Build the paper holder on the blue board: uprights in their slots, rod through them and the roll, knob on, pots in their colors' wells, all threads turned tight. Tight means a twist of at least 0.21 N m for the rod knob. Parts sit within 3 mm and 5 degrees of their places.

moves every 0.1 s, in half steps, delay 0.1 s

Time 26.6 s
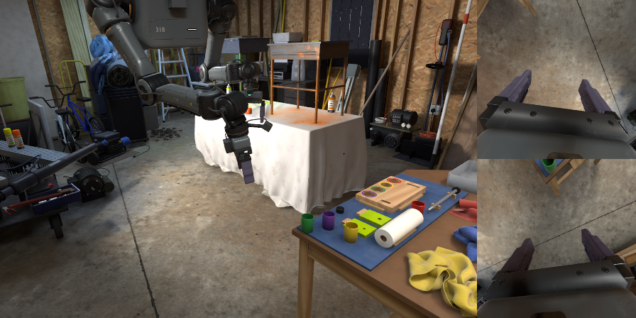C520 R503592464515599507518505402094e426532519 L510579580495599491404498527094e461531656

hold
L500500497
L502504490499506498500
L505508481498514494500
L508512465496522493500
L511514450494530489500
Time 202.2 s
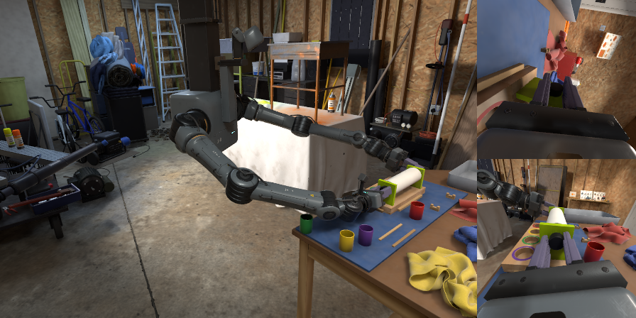C520 R631629505580500560560492420029e499607474 L683630540558526423516403479027e577600631

R501500502585500563500
R501498502585500563500
R500500500585502563500
R501498502585502563500
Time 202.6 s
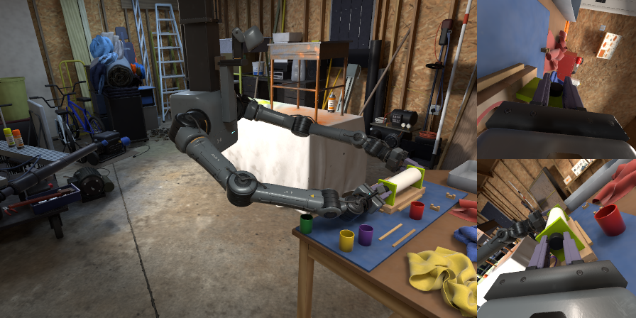C520 R631629505580500560545567440029e499611477 L683630540558526423516403479027e577600631

R500498500583502561500
R500498500583502561500
R502500499585502563500
R502498499583500561500
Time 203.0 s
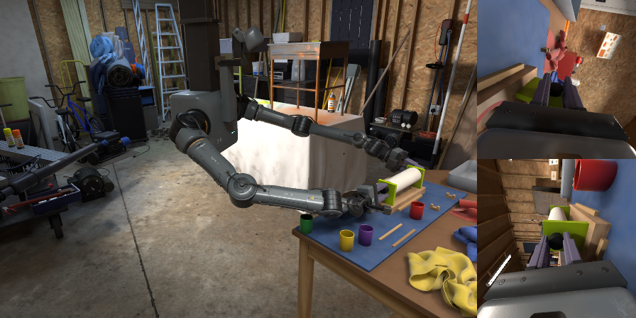C520 R631629505580500560502600497029e500614480 L683630540558526423516403479027e577600631

R502500499578500558500
R500498500548502536500
hold
R502500499501500502500
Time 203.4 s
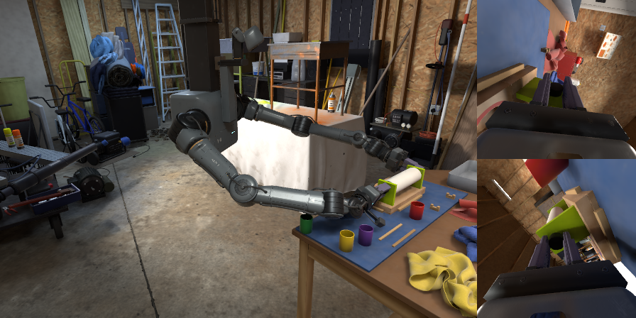C520 R631629505580500560475591534029e502615483 L683630540558526423516403479027e577600631

R502500499
hold
R500498500500500500511
R500498500499500498500
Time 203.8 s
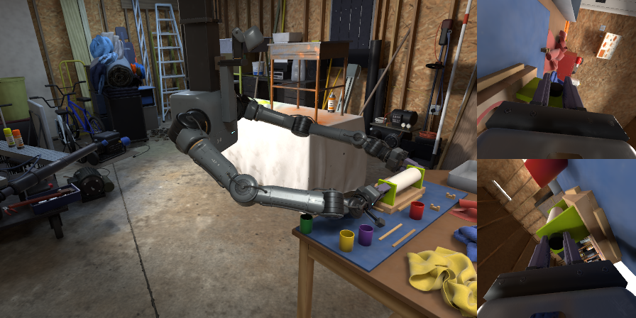C520 R631629505580500560475591534029e502615483 L683630540558526423516403479027e577600631

R500498500492500494500
R502498499463500474500
R502502499431500450500
R500502500418500441500
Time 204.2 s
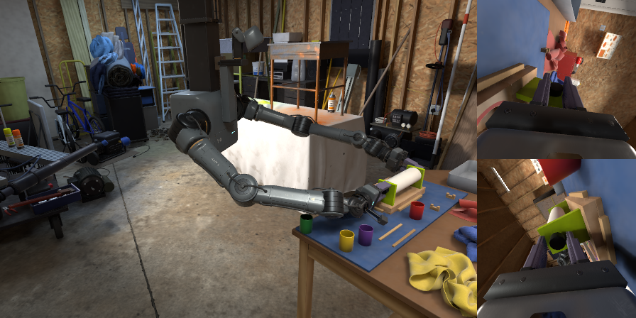C520 R631629505580500560495600507040e501614481 L683630540558526423515403479027e577600631

R499502498415500437500
R500500500415500437500
R500500500415500437500e496490488
R498500501417500439500
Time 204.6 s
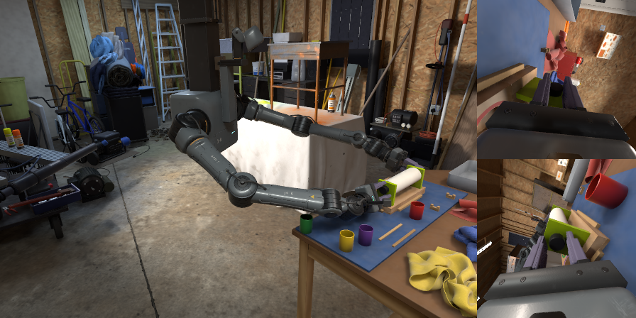C520 R631629505580500560540575447040e500611477 L683630540558526423515403479027e577600631

R499502498415500437500
R500500500415500437500
R500500500417500439500
R502500499417500439500
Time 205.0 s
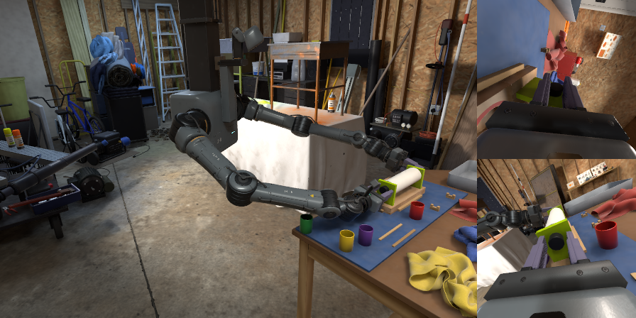C520 R631629505580500560560503420040e499608474 L683630540558526423515403479027e577600631

R500500500422500442500
R500500500451500465500
R500500500484500490500
R500500500499500498500
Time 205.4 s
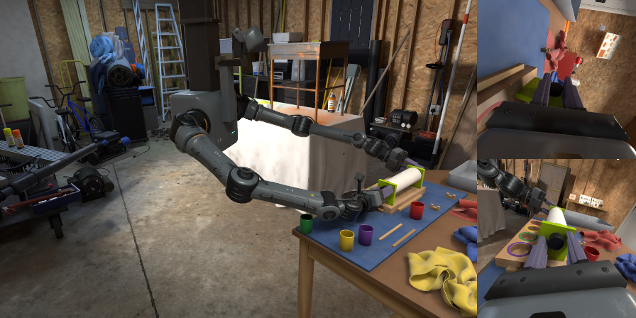C520 R631629505580501560554457428040e500605473 L683630540558526423515403479027e577600631

hold
R500500500500500500461
R500500500501500502500
hold
hold
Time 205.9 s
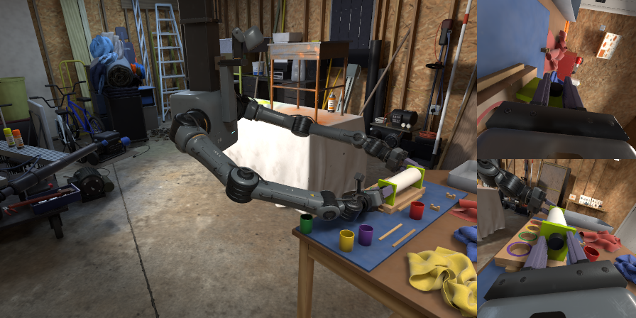C520 R631629505580500560554458427038e500605473 L683630540558526423515403479027e577600631

R500500500507500505500
R500500500538500528500
R500500500570500551500
R500500500582500559500
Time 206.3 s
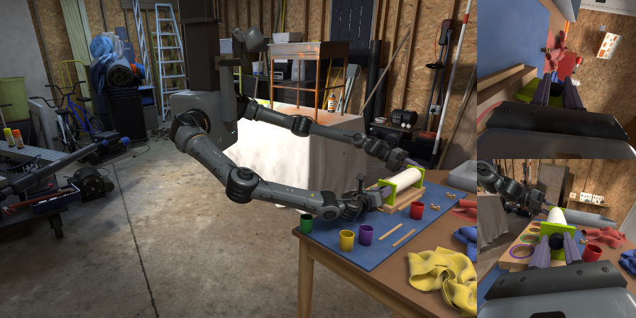C520 R631629505580500560559482421029e499607474 L683630540558526423516403479027e577600631

R500500500583500561500
R500498500585502563500
R500498500586502561500
R502500499583502561500
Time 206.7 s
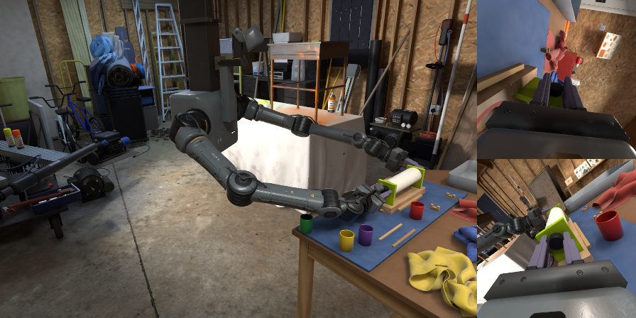C520 R631629505580501560548559435029e499611477 L683630540558526423515403479027e577600631

R502498499583502561500
R502498499585502563500
R500498500585502563500
R502498499583502561500
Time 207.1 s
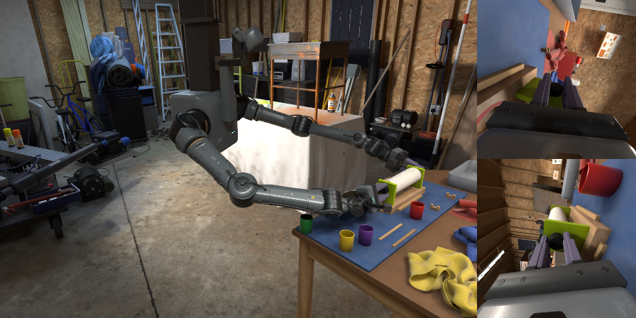C520 R631629505580500560508599489029e501614481 L683630540558526423516403479027e577600631

R502500499578502558500
R500500500548500536500
R500500500514500511500
hold
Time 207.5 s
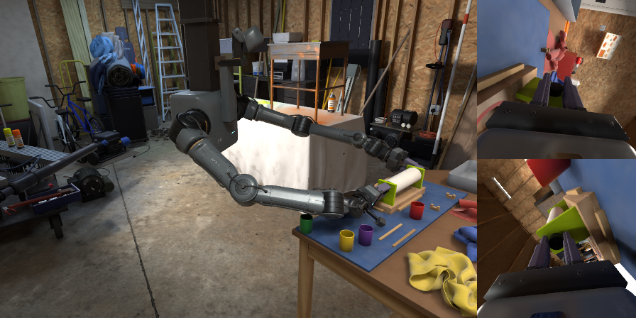C520 R631629505580500560475591534029e502615483 L683630540558526423516403479027e577600631

R500498500500500500500
R500498500500500500510
hold
R500498497493500495500
R500498497462500472500
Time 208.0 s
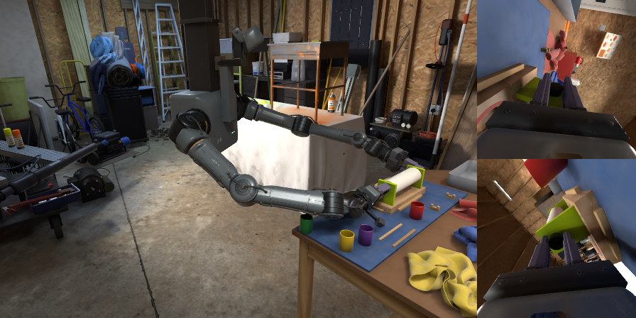C520 R631629505580500560476592532036e502615483 L683630540558526423515403479027e577600631

R500500500430500449500
R500502500418500441500
R500502500417500439500e494492487
R500502500415500437500
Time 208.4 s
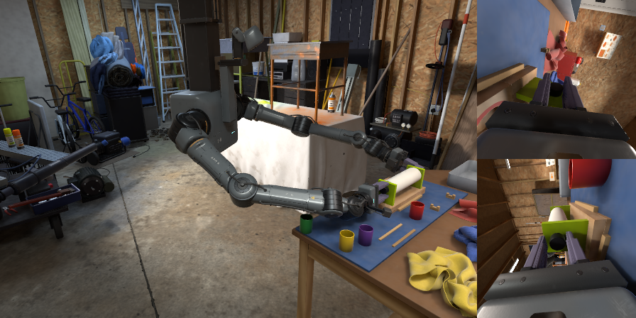C520 R631629505580500560519595475039e500613480 L683630540558526423515403479027e577600631

R500500500415500437500
R499500498417500439500
R500502500417500439500
R500500500415500437500
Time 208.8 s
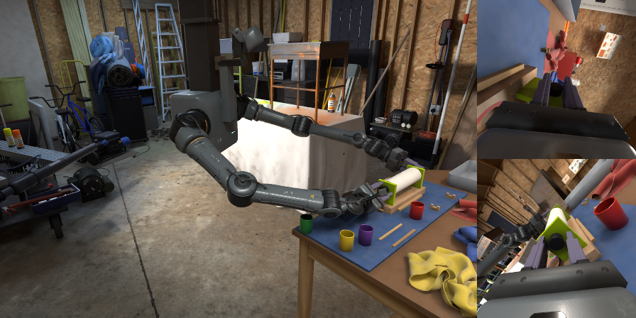C520 R631629505580500560554543428039e499610476 L683630540558526423515403479027e577600631

R500500500415500437500
R499500498415500437500
R500500500422500442500
R500500500451500465500
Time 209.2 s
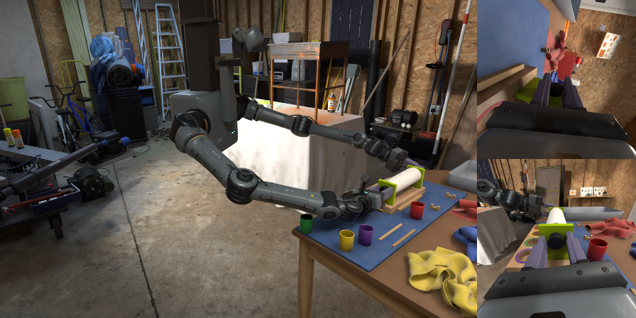C520 R631629505580500560556465425039e500605474 L683630540558526423515403479027e577600631

R500500500
hold
hold
R500500500503500500461
hold
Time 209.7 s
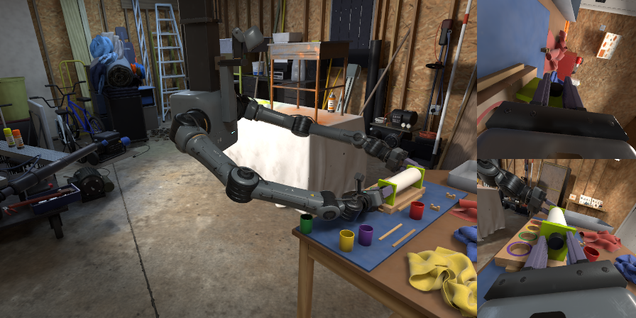C520 R631629505580500560554458428039e500605474 L683630540558526423515403479027e577600631

R500500500501500502500
R500500500508500506500
R500500500537500526500
R500500500569500550500
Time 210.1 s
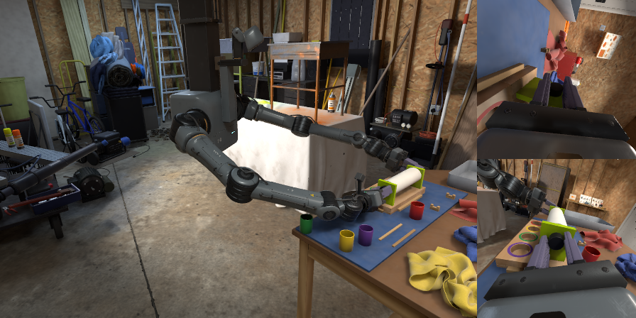C520 R631629505580500560556466425029e500606474 L683630540558526423515403479027e577600631

R500500500582500559500
R500500500585500563500
R500500500585502563500
R500500500583502561500
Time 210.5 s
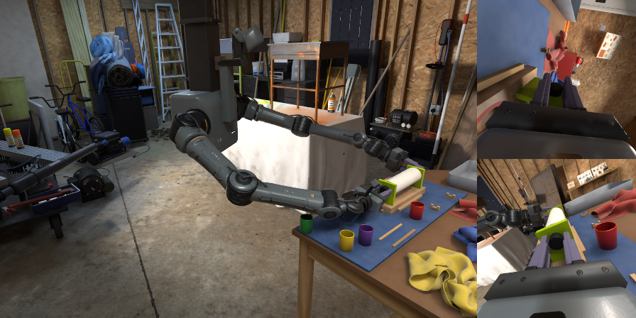C520 R631629505580500560555541427029e499610476 L683630540558526423515403479027e577600631

R500498500583500561500
R502498499583500561500
R500498500585502563500
R500498500585502563500
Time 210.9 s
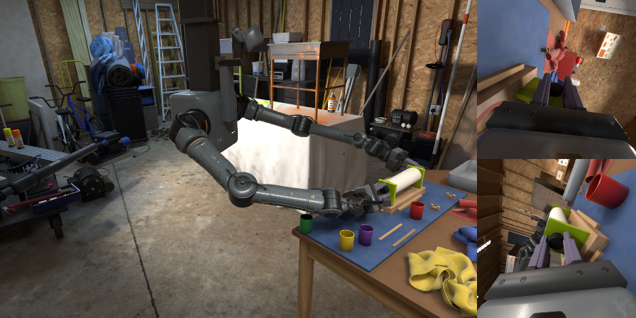C520 R631629505580500560520594473029e500613480 L683630540558526423516403479027e577600631

R502498499583502561500
R502500499577500556500e513508525
R500500500548500536500
R500498500516500513500
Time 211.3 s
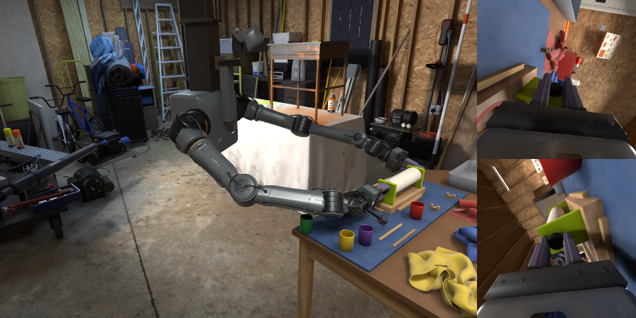C520 R631629505580500560477592531029e502615484 L683630540558526423516403479027e577600631

hold
hold
hold
R500500500499500498510
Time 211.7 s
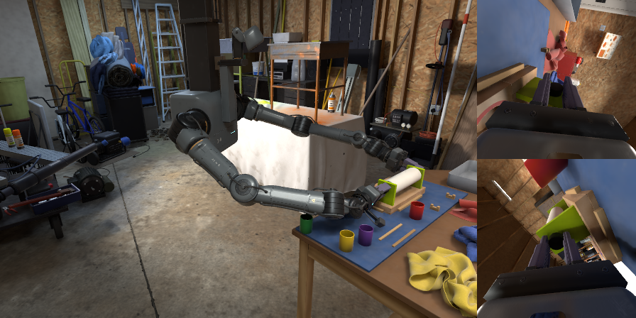C520 R631629505580500560475591534029e502615484 L683630540558526423516403479027e577600631

R500500500492500494500
R502498499463500474500
R502498499431500450500
R502498499417500439500
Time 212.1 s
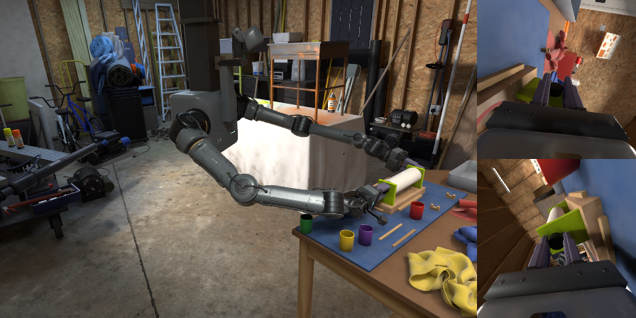C520 R632629505580500560495600507039e502614482 L683630540558526423515403479027e577600631

R500502500414500439500
R499502498415500437500
R497500500415500437500
R500500500417500439500
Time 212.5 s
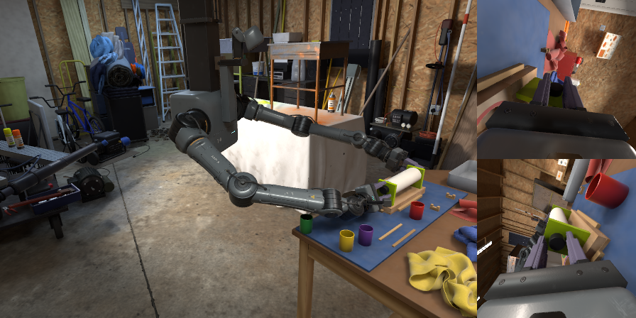C520 R631628505580500560540574446039e499611477 L683630540558526423515403479027e577600631

R500502500417500439500
R500500500415500437500
R500502500417500439500
R500500497415500437500
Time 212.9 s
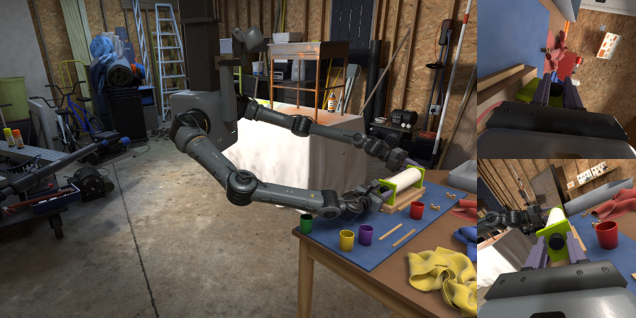C520 R631629505580500560560503420039e499607475 L683630540558526423515403479027e577600631

R500500500422500442500
R500500500454500466500
R500500500484500490500
hold
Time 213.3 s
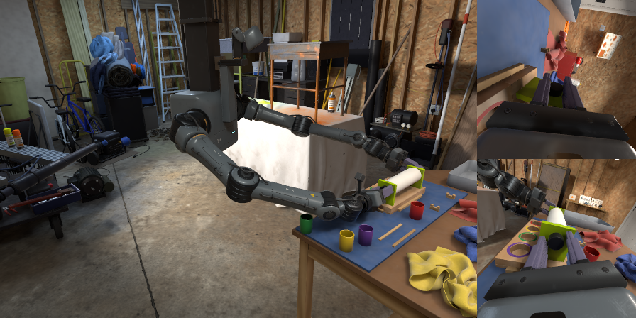C520 R631629505580500560554457428039e500605473 L683630540558526423515403479027e577600631

R500500500500500500500
hold
R500500500500500500461
R500500500501500502500
hold
R500500500503500500500
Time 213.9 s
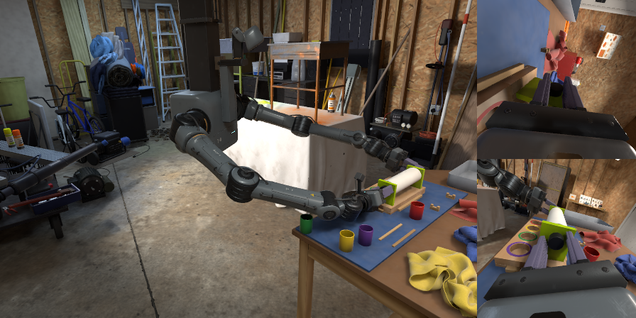C520 R631629505580501560554458427039e500605473 L683630540558526423515403479027e577600631

R500500500509500505500
R500500500537500526500
R500500500567500551500
R500500500582500559500
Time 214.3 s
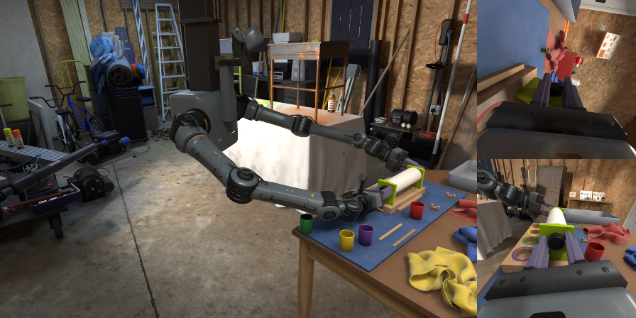C520 R631629505580500560560492420029e499607474 L683630540558526423516403479027e577600631

R500498500583500561500
R500498500585500563500
R500498500585502563500
R500498500585502563500
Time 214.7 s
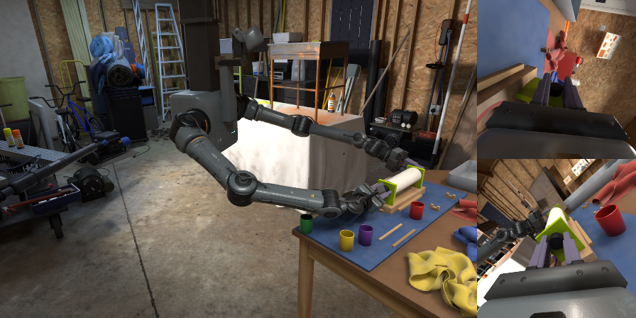C520 R631629505580500560544567440029e499610477 L683630540558526423516403479027e577600631

R502498499583500561500
R502500499583502561500e509518524
R500498500583502561500
R500500500583502561500
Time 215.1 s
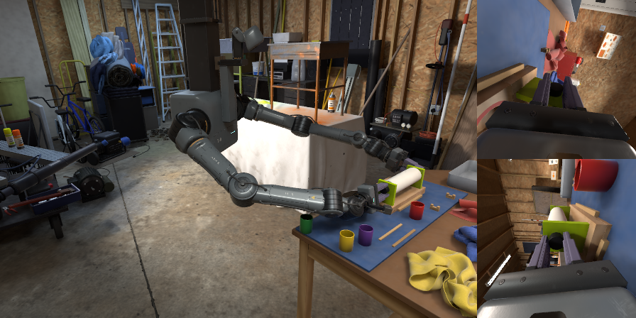C520 R631629505580500560502600497029e501614481 L683630540558526423516403479027e577600631

R502498499578502558500
R502498499549500535500
R502498499516500510500
R500498500501500502500
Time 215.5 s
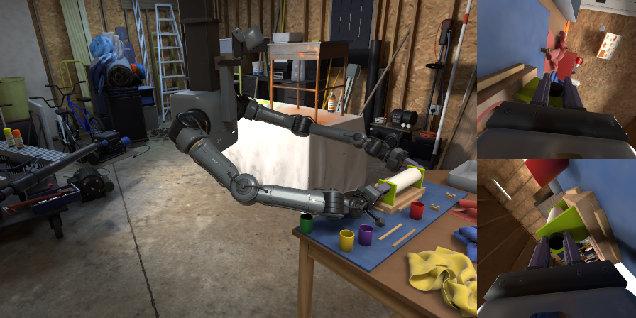C520 R631629505580500560475591534029e503615484 L683630540558526423516403479027e577600631

R500498500
R500500500500500500511
hold
R500498500493500495500
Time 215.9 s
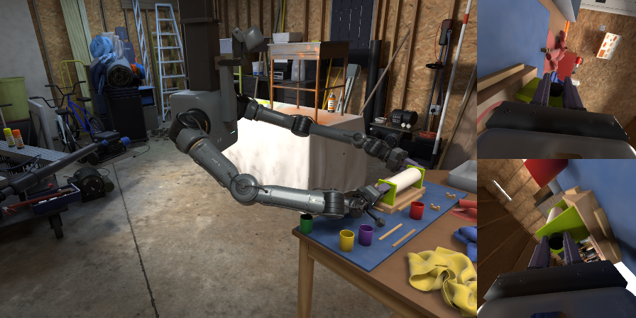C520 R631629505580500560475591534029e503615484 L683630540558526423516403479027e577600631

R502498499462500472500
R502498499430500449500
R499502498418500441500
R497502500415500437500
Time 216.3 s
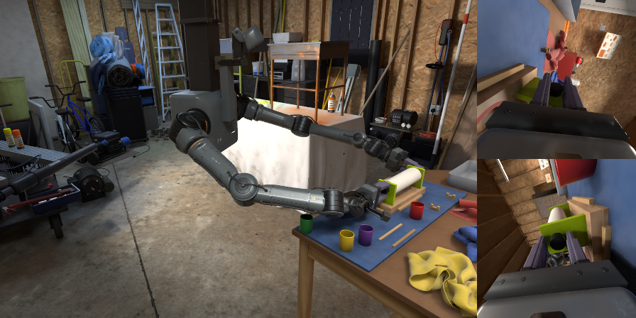C520 R632629505580500560507599491040e501613481 L683630540558526423515403479027e577600631

R499502498415500437500
R500500500415500437500
R500500500417500439500
R500502500417500439500
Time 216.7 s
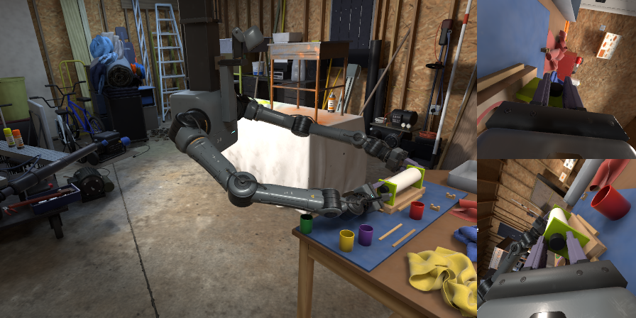C520 R631629505580500560548560436040e499610477 L683630540558526423515403479027e577600631

R502500499415500437500
R500500500415500437500
R500500500417500439500
R500500500422500442500
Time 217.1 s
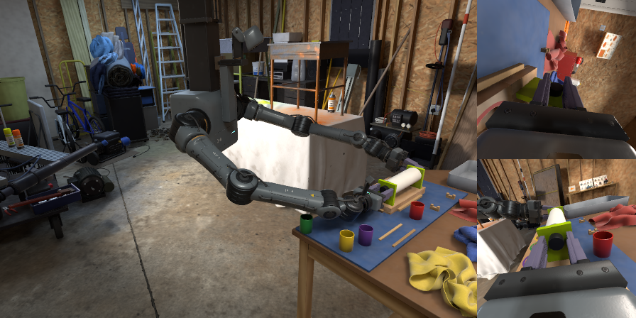C520 R631629505580500560559483421040e500606474 L683630540558526423515403479027e577600631

R500500500451500465500
hold
R500500500499500498500
hold
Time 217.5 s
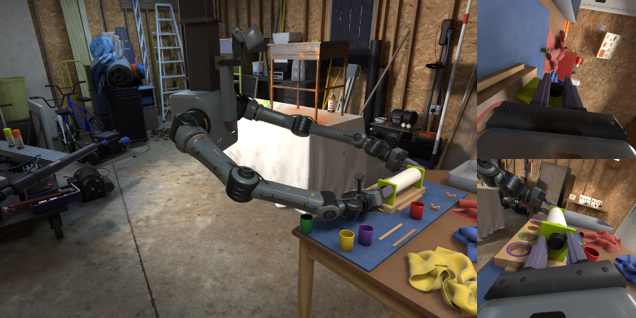C520 R632629505580500560554457428040e500605474 L683630540558526423515403479027e577600631

R500500500501500502461
hold
hold
R500500500503500500500
